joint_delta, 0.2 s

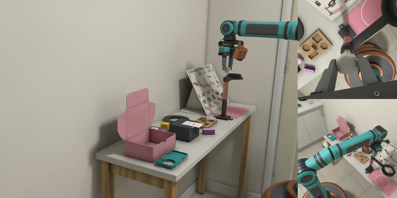R joints -12 -5 95 0 91 -166, 590 111 302, 0 0 -100, -4 -100 0, 38. Camera -632 1549 558, 79 -57 -24, -58 -81 2

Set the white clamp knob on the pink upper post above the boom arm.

R500500505499492490491
